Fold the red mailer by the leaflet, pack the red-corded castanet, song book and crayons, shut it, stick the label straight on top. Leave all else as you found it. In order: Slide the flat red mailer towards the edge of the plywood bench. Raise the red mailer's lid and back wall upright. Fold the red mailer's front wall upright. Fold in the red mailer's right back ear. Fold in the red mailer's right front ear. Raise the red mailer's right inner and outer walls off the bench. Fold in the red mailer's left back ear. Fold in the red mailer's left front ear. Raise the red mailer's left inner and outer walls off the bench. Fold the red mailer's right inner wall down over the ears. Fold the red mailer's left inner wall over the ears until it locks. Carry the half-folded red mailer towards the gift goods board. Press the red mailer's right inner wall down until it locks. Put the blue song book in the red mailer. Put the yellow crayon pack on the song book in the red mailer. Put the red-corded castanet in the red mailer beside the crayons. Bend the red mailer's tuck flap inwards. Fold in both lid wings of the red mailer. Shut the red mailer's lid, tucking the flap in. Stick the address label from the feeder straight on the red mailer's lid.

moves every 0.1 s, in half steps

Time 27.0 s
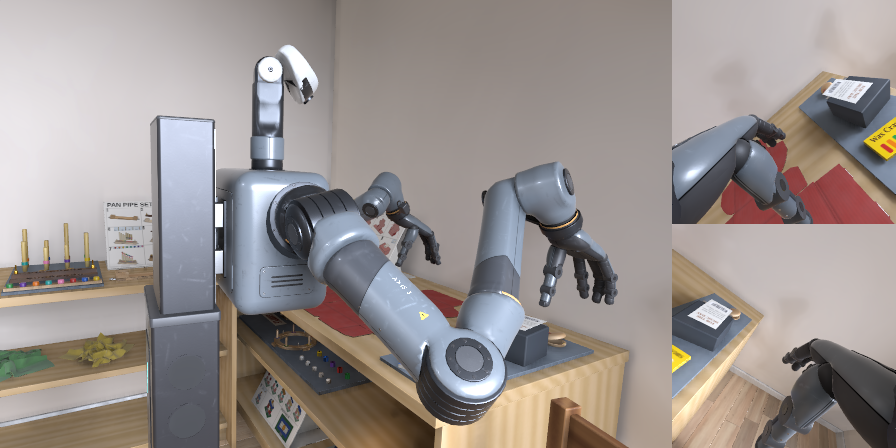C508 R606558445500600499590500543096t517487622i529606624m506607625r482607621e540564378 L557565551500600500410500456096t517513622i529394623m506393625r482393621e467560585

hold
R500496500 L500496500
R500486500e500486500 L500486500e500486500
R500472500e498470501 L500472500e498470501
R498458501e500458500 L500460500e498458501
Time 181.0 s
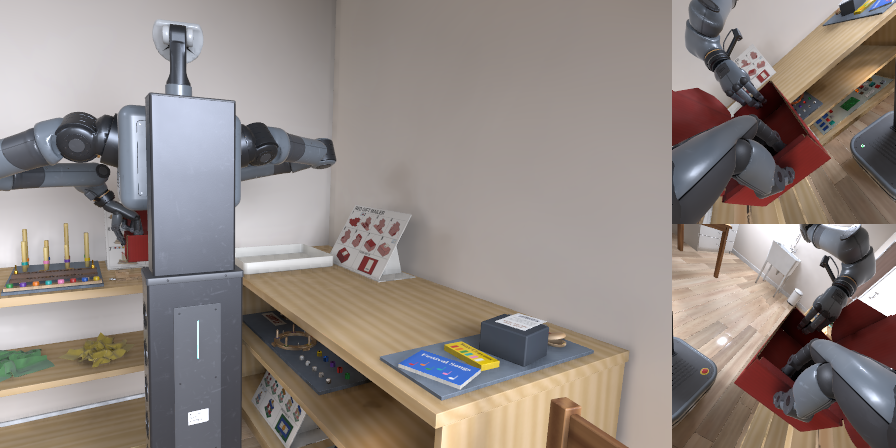C508 R381568631501600499413500451004t517537623i524558624m506558624r486542557e484494636 L332569604499600500413499451005t517462622i525441624m506441624r486457557e278515512

B500500512
L502500501
B494500501
B484500500
R503498495 B471500500
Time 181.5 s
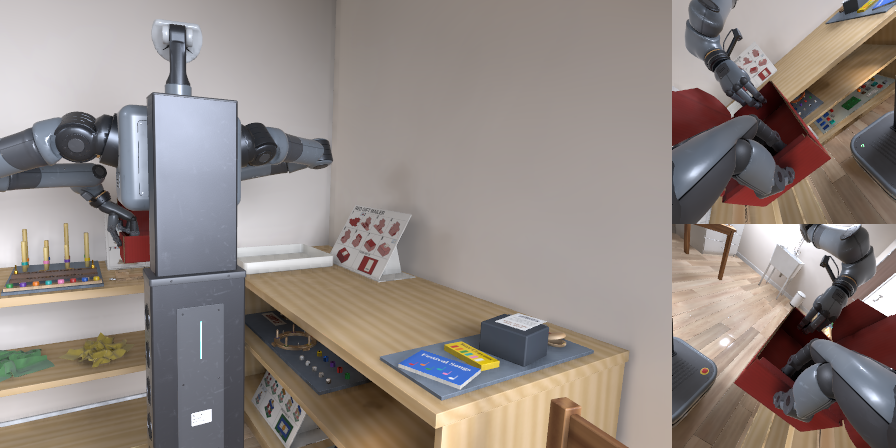C508 R379569630501600499414500449004t517537623i524558624m506558624r486542557e484494635 L331569602499600500414499450005t517462622i525441624m506441624r486457557e280515507

B460500500
R503494491502502501500 B450500500
B443500500
B437500500
B435500500
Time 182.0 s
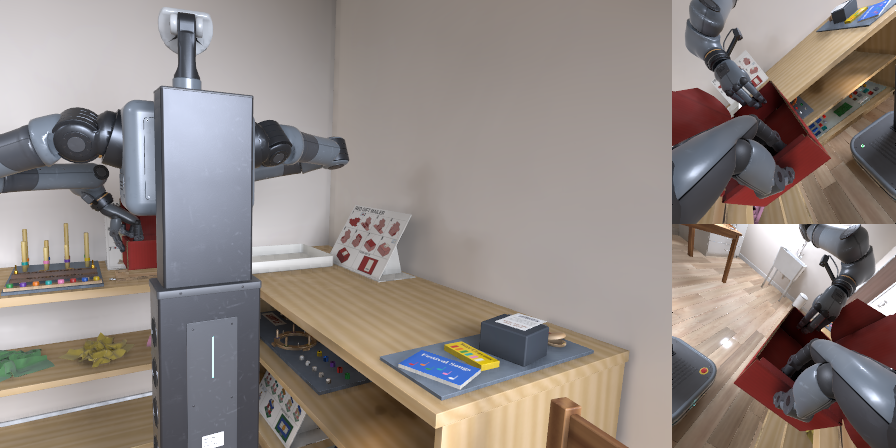C508 R392568608501600500414500449004t517537623i524558624m506558624r486542557e498494612 L344569580499600500414499449005t517462622i525441624m506441624r486457557e294515484

B435500500
B438500500
L501502502 B444500500
B452500501
B462500501
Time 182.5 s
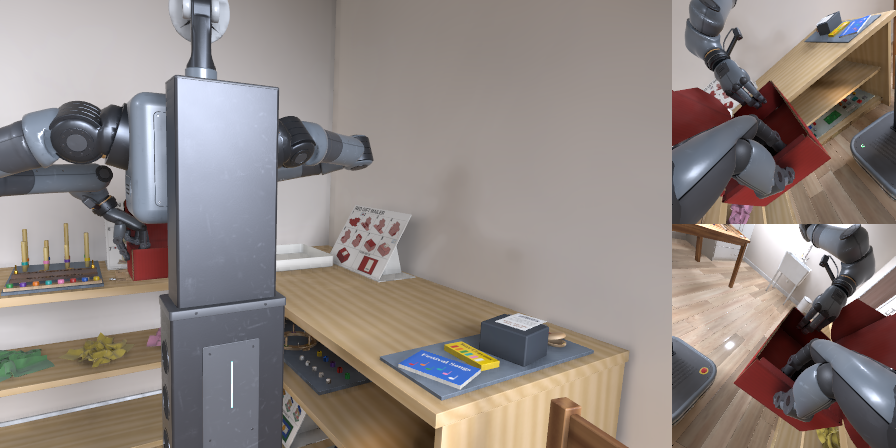C508 R410568577500600500414500449004t517537623i524558624m506558624r486542557e514494585 L362569549499600500414499449005t517462622i525441624m506441624r486457557e310515457

B472500500
B485500500
B496500498
B501500494
B501500487
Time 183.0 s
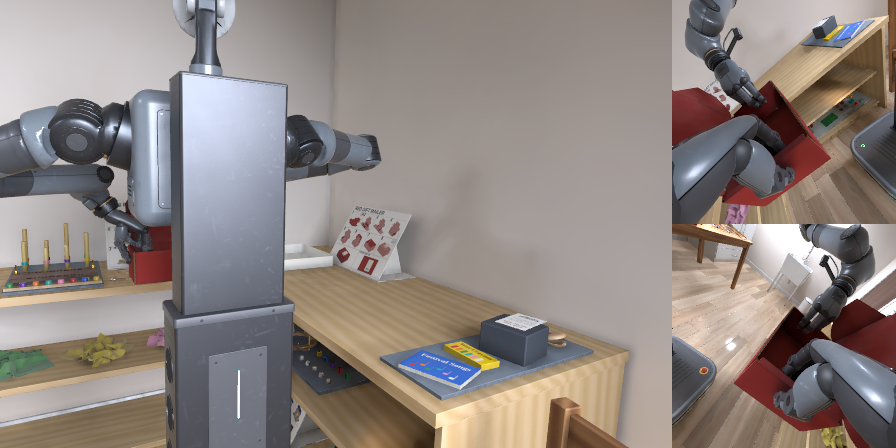C508 R414568571501600500414501450004t517537623i524558624m506558624r486542557e518494578 L366569543499600500414499450005t517462622i525441624m506441624r486457557e314515451

B500500479
R503498495 B500500471
B500500465
B500500459
B500500454
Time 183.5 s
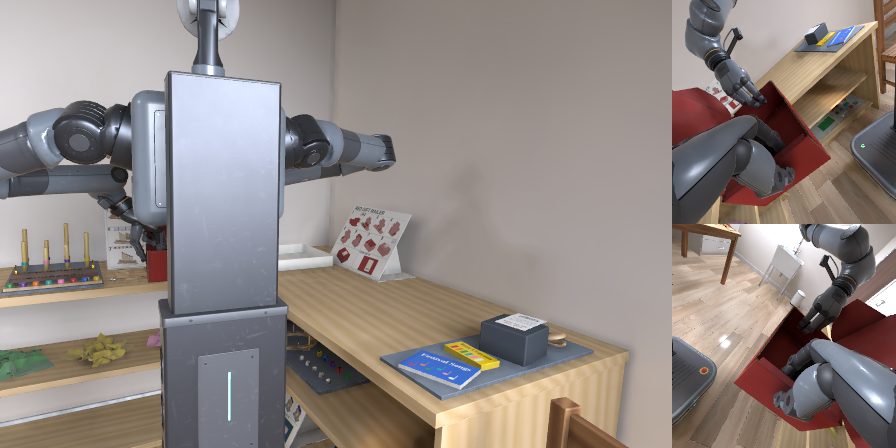C508 R425568573501600500409500460004t517537623i524558624m506558624r486542557e529494569 L375569551499600500409499460005t517462622i525441624m506441624r486457557e312515464

B500500448
L502500501 B500500443
R501498498 Lm500503499 B500500437
B500500432
R500500500 B500500428
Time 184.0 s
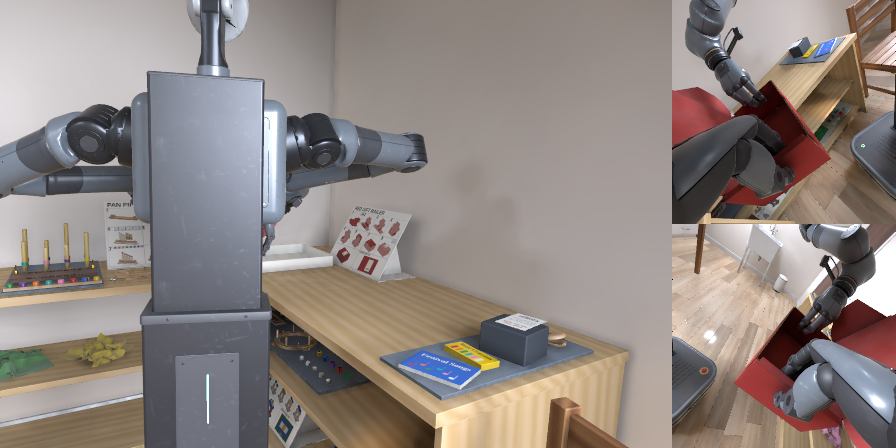C508 R448568574501600500402501481004t517537623i524558624m506558624r486542557e548494547 L393569564499600500402499480005t517462622i525441624m506440624r486457557e313515493

B500500425
L502500499 B500500422
B500500419
B500500416
B500500415
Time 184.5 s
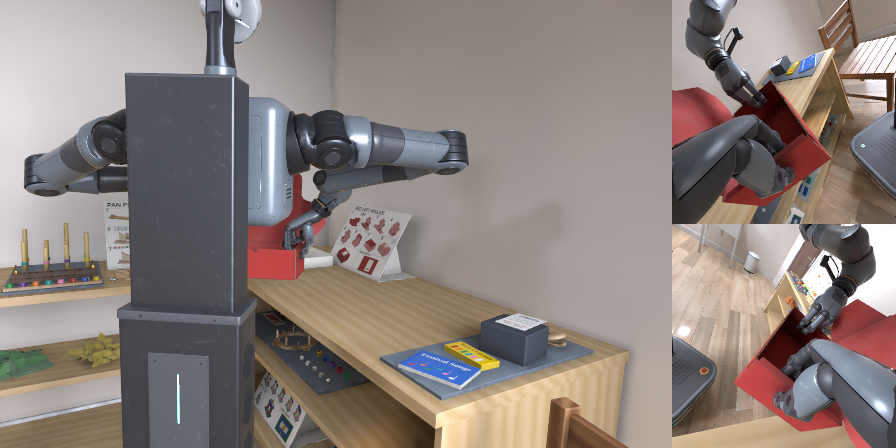C508 R474568568500600500400500507004t517537623i524558624m506558624r486542557e565494512 L419569572499600500400499507005t517462622i525441624m506440624r486457557e325515528

B500500414
B500500413
B500500414
B500500414
Rt502516494i500495498 B500500415
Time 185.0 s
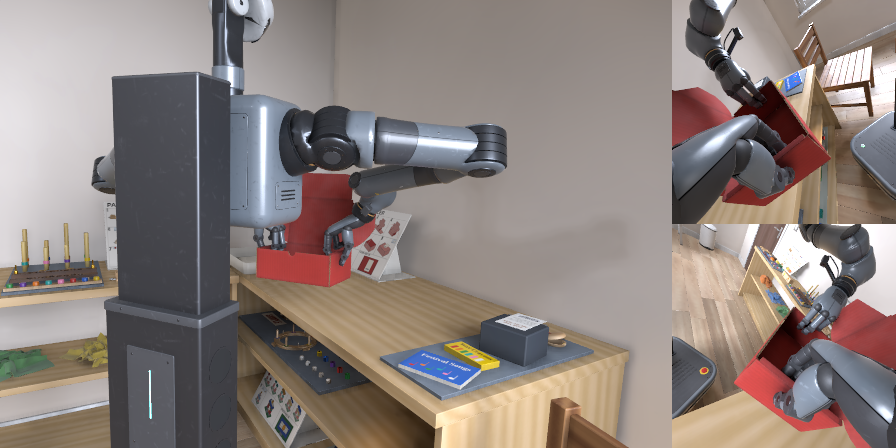C508 R502568553500600499407500538004t517537623i524558624m506558624r486542557e571494470 L451569574499600501407499538005t517462622i525441624m506440624r486457557e349515562

B500500418
B500500420
B500500423
B500500426
B500500430
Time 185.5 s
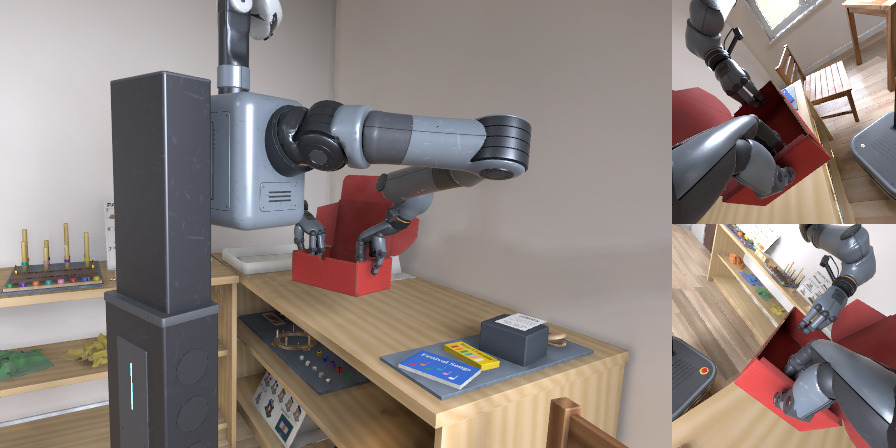C508 R523568531500600499422500563004t517537622i525558624m506558624r486542557e565494432 L481569566500600501422499563005t517462622i525441624m506440624r486457557e378515584

B500500435
B500500440
B500500446
B500500452
B500500458
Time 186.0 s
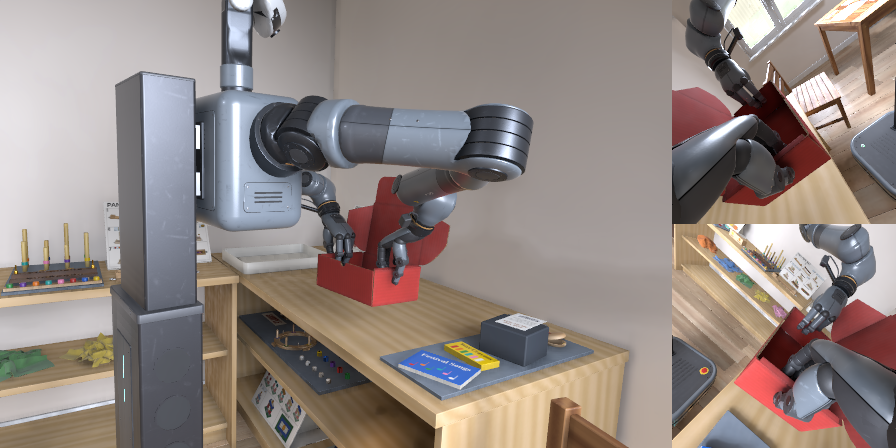C508 R535568508500600499440500580004t517537622i525558624m506558624r486542557e554494406 L503569553500600501440499580005t517462622i525441624m506440624r486457557e404515595

B500500464
L498502501 B500500470
B500500477
B500500484
R497500505 B500500491
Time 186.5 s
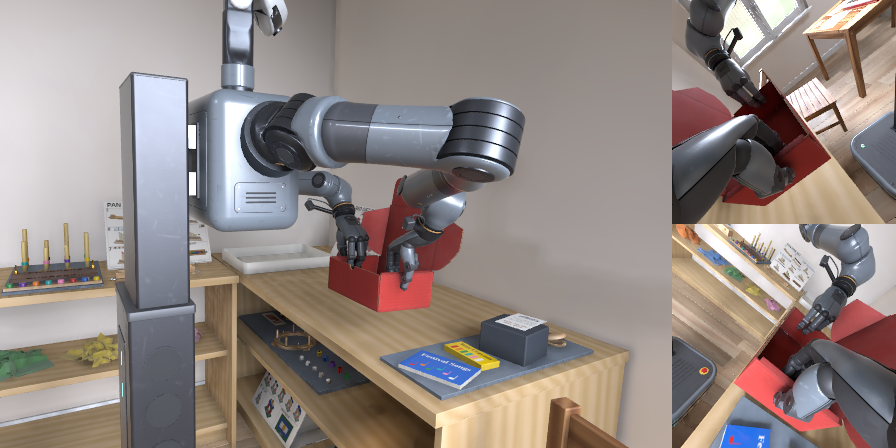C508 R538568499500600499448500586004t517537622i525558624m506558624r486542557e546494394 L510569546500600501448499586005t517462622i525441624m506440624r486457557e417515598

hold
hold
R503502511 L505502509 B500500500
R509504522 L510506520
R516508539 L518510538
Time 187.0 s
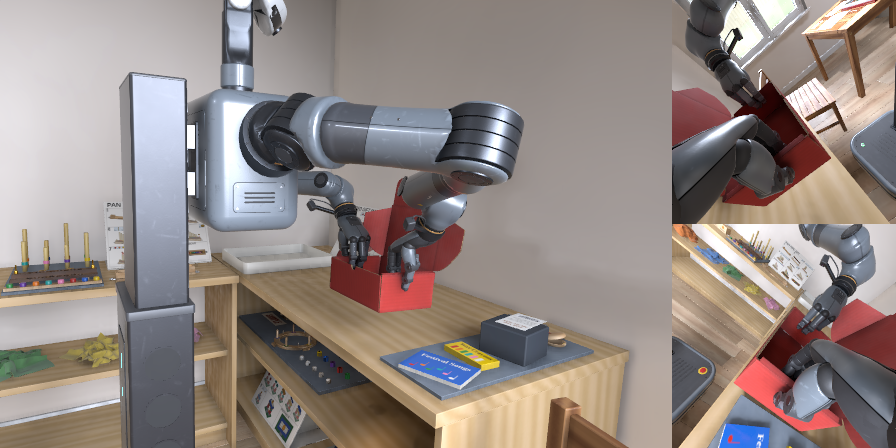C508 R539569500500600500449500586004t517537622i525558624m506558624r486542557e547496396 L512569548500600501449499586005t517462622i525441624m506440624r486457557e418515598

R523512556 L526514553
R530516570 L533518567
R534518579 L538520576
R536518583 L539522582
R534518584 L539522582500502500500
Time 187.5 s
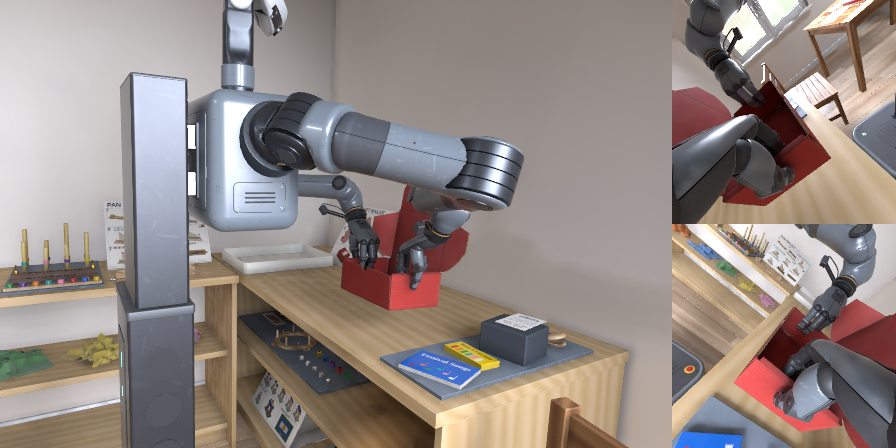C508 R547573518500600499449501586004t517537622i525558624m506558624r486542557e553505412 L520574566500600500449500586005t517462622i525441624m506440624r486457557e423517598

R534520584 L539520580
R536520585e511522586 L539520580
R536518585e508516588 L539522582
R536518583e501516587 L537522581
R532522580 L536522577
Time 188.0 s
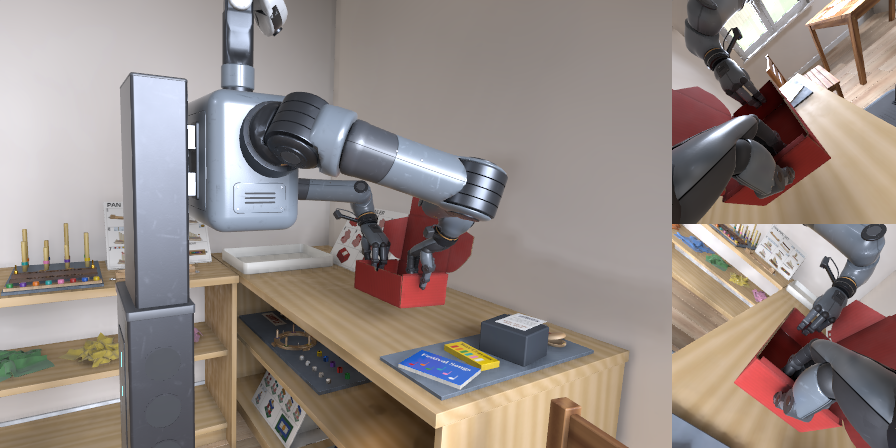C508 R557579539499600499449500586004t517537622i525558624m506558624r486542557e556512435 L530580587500600500450500587005t517462622i525441624m506440624r486457557e434520597

R531524574 L534526571
R525532561501502498500 L527536556
R518544547 L521546542
R511554528 L513554523
R502558514 L507560510502502499500
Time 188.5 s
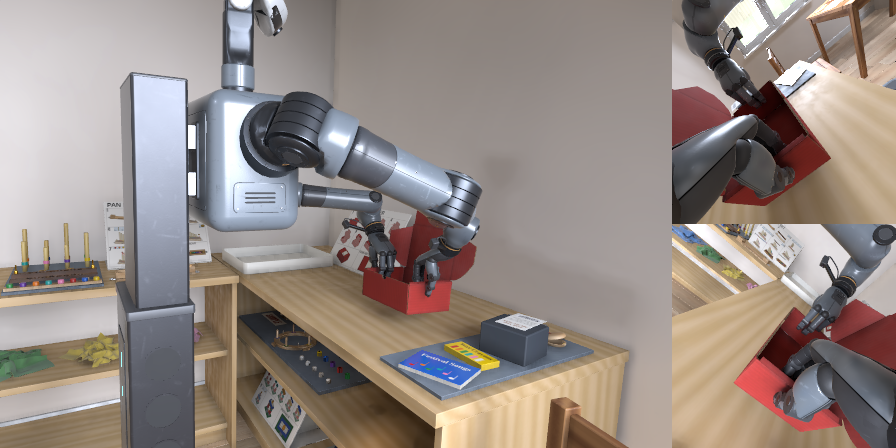C508 R563589553499600499450501587004t517537622i525558624m506558624r486542557e551517453 L536590601500600500450500587005t517462622i525441624m506440624r486457557e447523593

R500554506 L502556501
R499546502 L501546498
R499534502 L499536498
R497524503 L499526498
R497514503 L499516498
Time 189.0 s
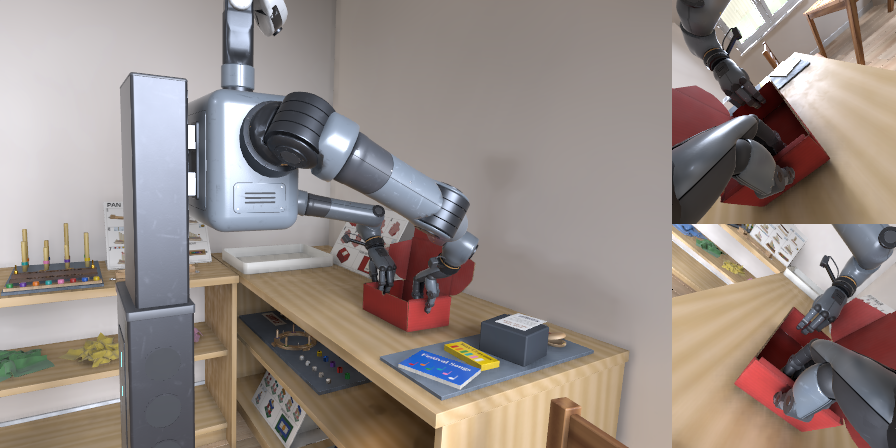C508 R564600554500600499450501587004t517537622i525558624m506558624r486542557e548522457 L537601602500600501450500587005t517462622i525441624m506440624r486457557e451527590

R497508503t502512496i500496499m500496499 L499512496t502488496i500506498m500503499
R499504502t501504499i500499500m500499500 Lt500496499i500502499m500501500
Rt500499500i500501500m500501500 L499510498t500501500i500499500m500499500
Rt500499500i500501500m500501500 Lt500501500i500498500m500498500
Rt500499500i500502500m500502500 Lt500501500i500498500m500497500
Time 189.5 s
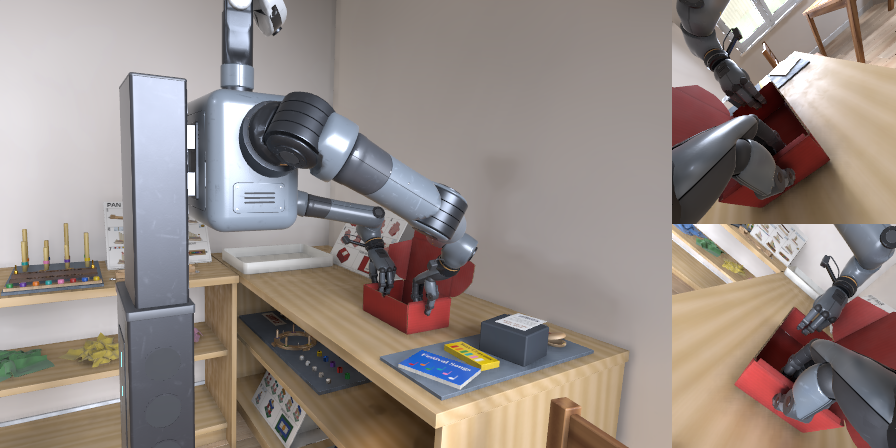C508 R563601554500600499450501587008t517535623i525559624m506559624r486542557e547523458 L537601602500600501450500587007t517464622i525440624m506440624r486457557e452527589

Rt500499500i500502500m500502500 Lt500501500i500497500m500497500
Rt500500499i500502499m500502499 Lm500498500
Lt501501499
Ri500502500m500502500 Lt501502499i500498500m500498500
Rt500497500i500505501m500504501r500499504 Lt500506500i500497500m500497500r500502505
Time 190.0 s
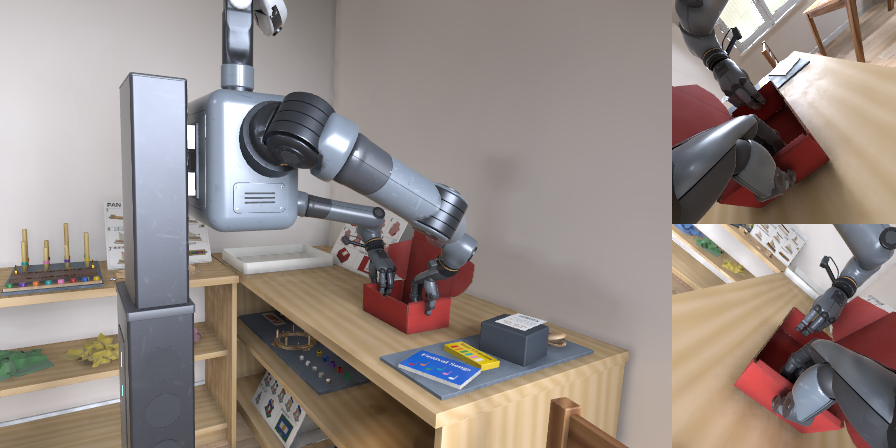C508 R563601554500600499450501587015t517532623i525563623m506563624r486542557e547523458 L537602601500600501451500587013t517466622i525437624m506437624r486457556e452527589

Rt500496500i501506501m500505501r500498506 Lt500506501
Rt500495501i500505501m500505501r500498507 Lr500502510
Rt500495500i500504500m500505500r500499506 Lt500504501i500497500m500497500r500501509
Rt500497501i500502500m500504500 Lr500500509
Rt500496500i500503500m500504500 Lt500504501i500496501m500497501r500500508
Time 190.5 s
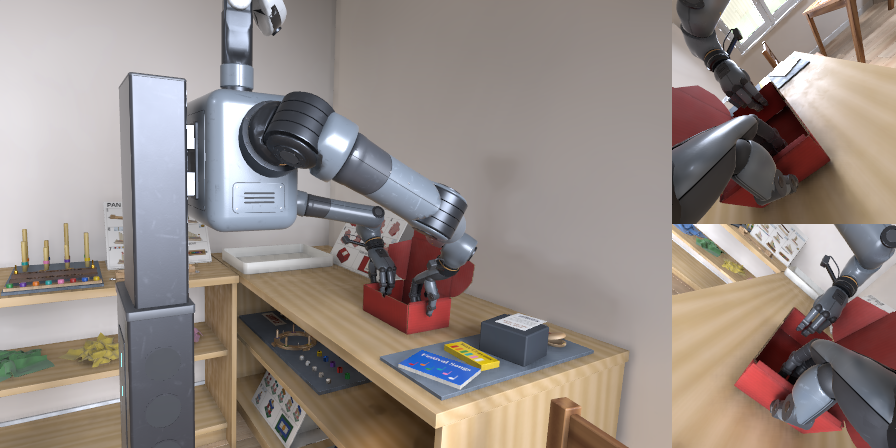C508 R563601554500600500450500587028t517526623i526570624m506571625r487540565e547523458 L537601602501600501451500587024t517473623i525433624m506432624r487461565e451527589

Rm500504500r500500501 Lt500504500i500496500m500497500r500499508
Ri500502500m500501500 Lm500498500r500498507
Rm500498500 Li500499500
R502500501t500498500i500502500m500498500 L499510498t500502500i500498500m500498500
R500490500e507488496 L495498497
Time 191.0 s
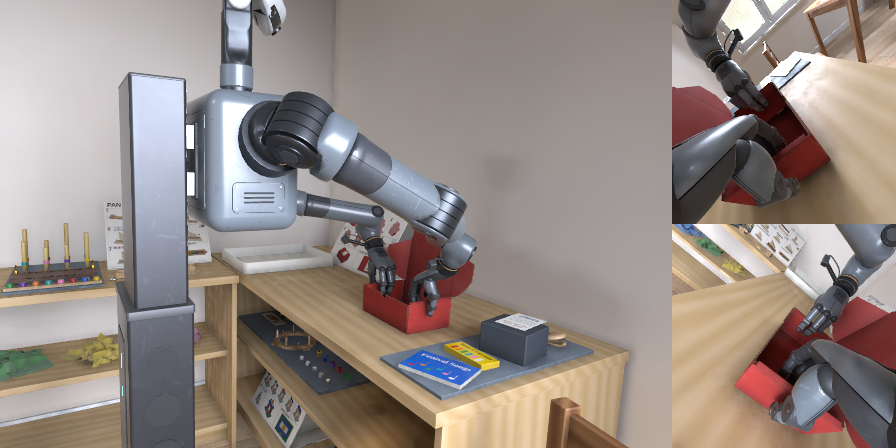C508 R563601554500600499450501587033t517523623i526573625m506572625r487540566e547523458 L537601602502600501450500587032t517477623i526429625m506429624r487460569e451527590

R498476501t500496500i500503500m500502500 L491480498499500502500t500503500i500497500m500497500r500498504
R496456499i500501500 L487452500t500504500i500497500m500496500r500499503
R491442497t500496500i500501500m500503499 L482430503498498501500r500500496e462470528
R491438492502502501500t500497500i500502500m500504499 L463430509498494501500t500504500i500497500m500497500r500501495
R497444484502506501500t500497500m500503500 L443440517498488501500i500497500m500498500r500501495
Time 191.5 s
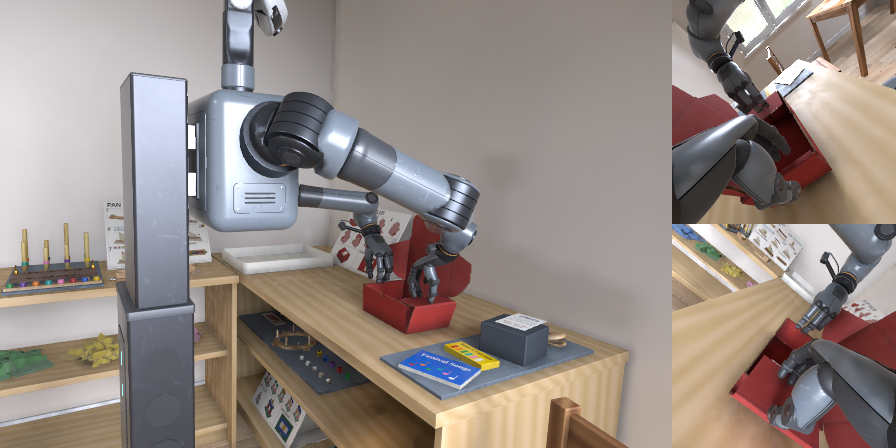C508 R562589553500600500451500587041t516518623i526576625m506576624r487540566e552518452 L532588602501600500449500586040t517482623i526425625m506425624r487459569e442522595

R511458466500514500500t500496500i500504500m500504500 L421452528498484501500t500503500i500497500m500497500
R519472452500520500500e516478437 L403460538498480501500
R517482453501520502500t500497500i500503500m500503500e512480444 L393462539498476501500t500502500i500498500m500498500r500500499
R511488467501514502500e507488460 L393462539498476501500t500503500i500497500m500498500
R507494483498508501500 L393464541498478501500i500498500
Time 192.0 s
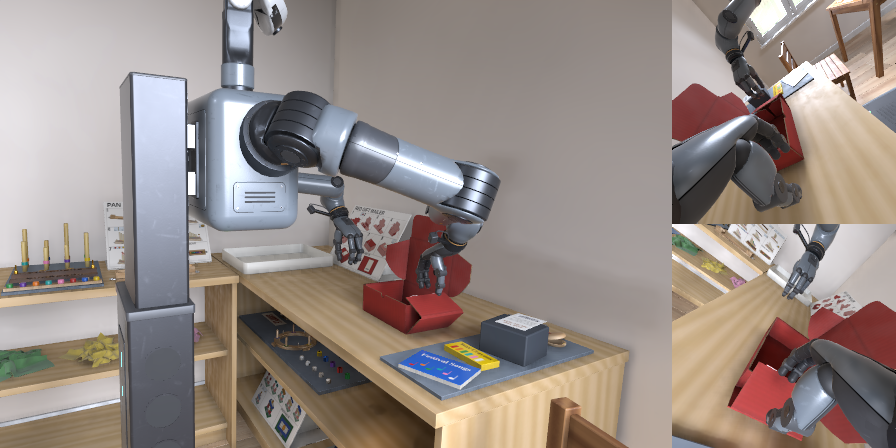C508 R565582544500600501464499593050t516514623i527580625m506580624r487540566e555513438 L507576611501600500433501574047t517485623i526421625m506421624r487460567e413510599

L399466539498478501500i500498500m500498500
L417472531499482502500
L442480522501488502500
L470490511500494500500
hold
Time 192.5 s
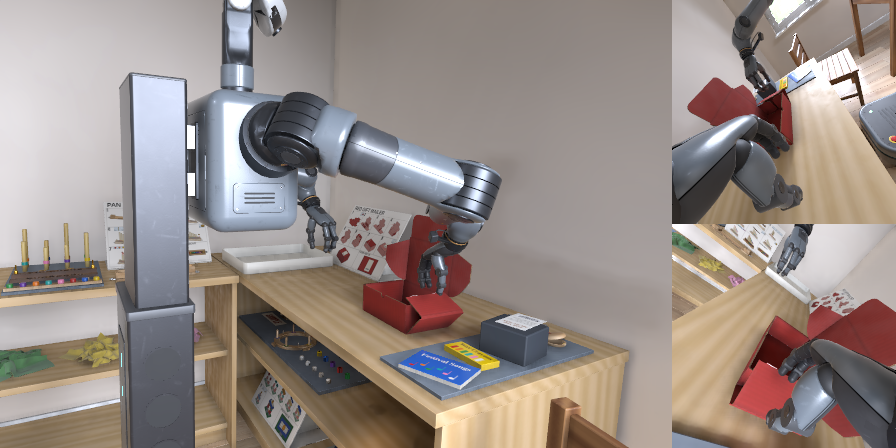C508 R566582543500600500465500594050t516513623i527580625m506581624r487540566e556512438 L488570618501600500423500564051t517487623i527420625m506419624r487460567e398495596

R500502500
hold
L498500501
hold
R499498498
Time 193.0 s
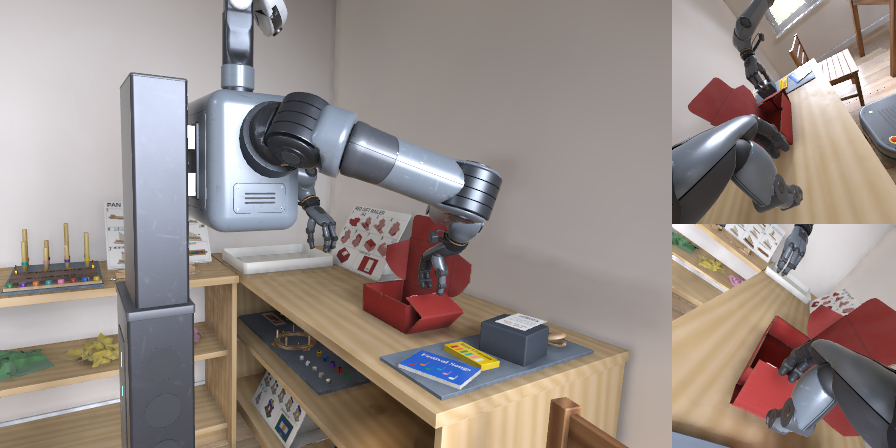C508 R566582543500600500465500594051t516513623i527580625m506581624r487540566e556512438 L488570619501600500423501564051t517487623i527419625m506419624r487460567e398495596

hold
hold
hold
Rt500498500i500503500
Rt500486501i502516498m500509500r500500506
Rt500469497i503531493m500522498r500509528
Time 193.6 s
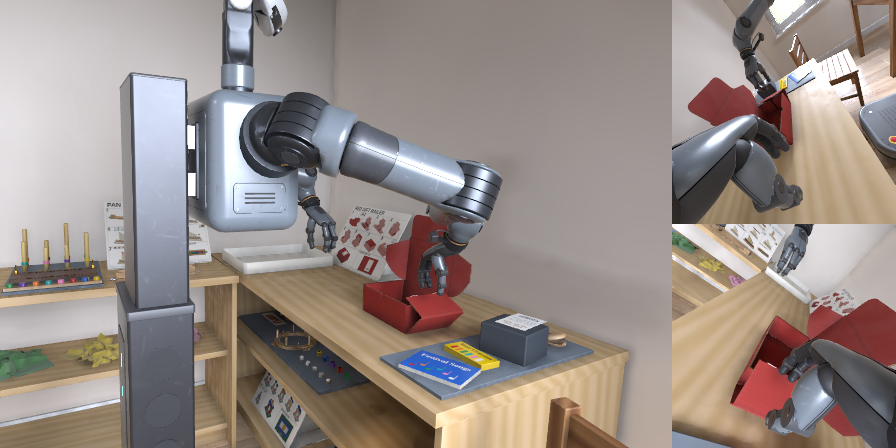C508 R566582543500600500465500594057t516510624i527585624m506582624r487540567e556512438 L488570619501600500423501564051t517487623i527419625m506419624r487460567e398495596

Rt500458487i504540485m500540489r497548547
Rt501464483i504534484m500538486r494575536
Ri502521488r493576512
Rt501491492m500514491
Rr498517493
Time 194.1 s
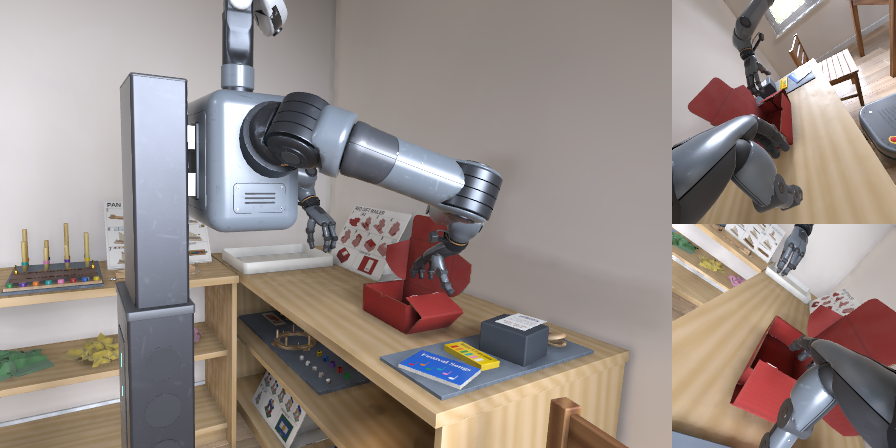C508 R566582543500600500465500594096t517464608i532629607m506627610r481621610e556512438 L488570619501600500423501564051t517487623i527419625m506419624r487460567e398495596

Rr499510494
Ri500499501
Rt500504504i499494506m500497503r500496502
Rt500512510i498486512m500489510r504460510
Rt500520513i498480514m500486512r507421489
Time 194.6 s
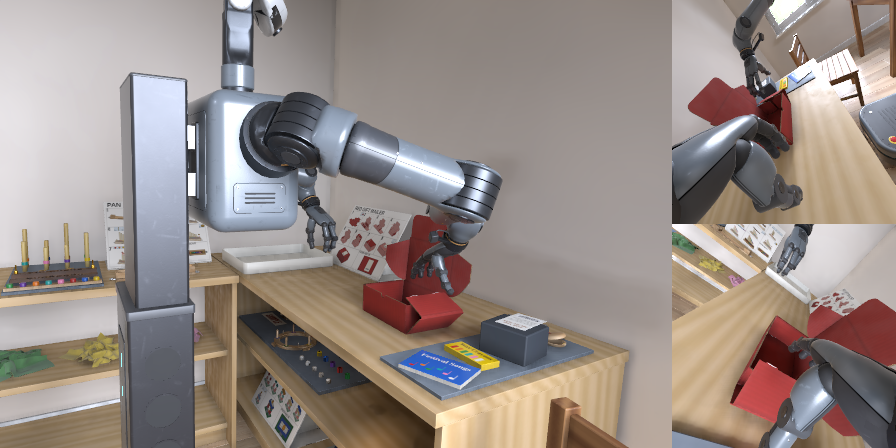C508 R566582543500600500465500594096t517467610i531625612m506628611r481617611e556512438 L488570619501600500423501564051t517487623i527419625m506419624r487460567e398495596

Rt500518511i498482511m500484512r506424466
Rt500513507i499488506m500485509r503453457
Rr501485472
Rr500497489
Rr500499494
